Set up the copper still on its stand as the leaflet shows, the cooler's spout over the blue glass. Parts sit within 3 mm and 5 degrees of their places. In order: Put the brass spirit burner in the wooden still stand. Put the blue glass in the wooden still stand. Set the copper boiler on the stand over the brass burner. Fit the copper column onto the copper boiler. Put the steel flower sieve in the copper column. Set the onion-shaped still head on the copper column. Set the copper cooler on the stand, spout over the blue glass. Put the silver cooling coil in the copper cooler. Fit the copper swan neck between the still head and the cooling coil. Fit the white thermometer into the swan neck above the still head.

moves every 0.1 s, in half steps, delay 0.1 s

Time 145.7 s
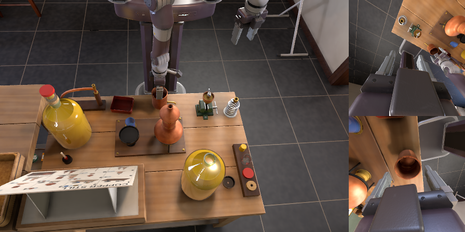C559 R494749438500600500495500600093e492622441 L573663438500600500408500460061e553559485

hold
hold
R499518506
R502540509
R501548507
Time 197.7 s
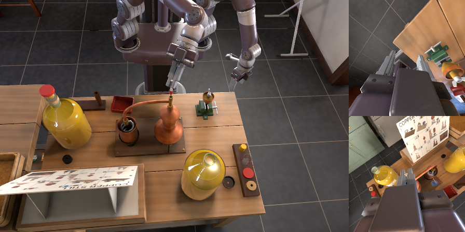C559 R504666380467562429409500542007e475629471 L592747449500600500424500435060e564635482

R498508501
R498510501
R497510503
R497510503
R497510503
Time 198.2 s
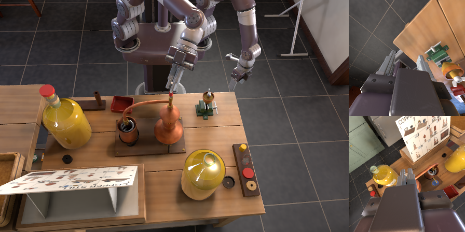C559 R504669380467562429409501542007e475629471 L592747449500600500424500435060e564635482

R497510503
R497508503
R498508501
R498510501
R497498503
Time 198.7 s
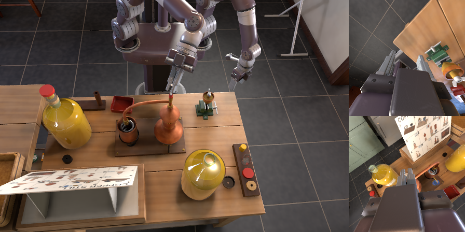C559 R504671380468562428409501542007e475629471 L592747449500600500424500435060e564635482

hold
hold
hold
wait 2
R498498501500500500517
hold
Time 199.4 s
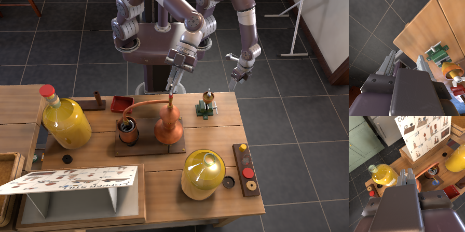C559 R504671380467562429409500542015e475629471 L592747449500600500424500435060e564635482

hold
R497498503
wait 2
R497474503
R497450505
R495434517500498500500
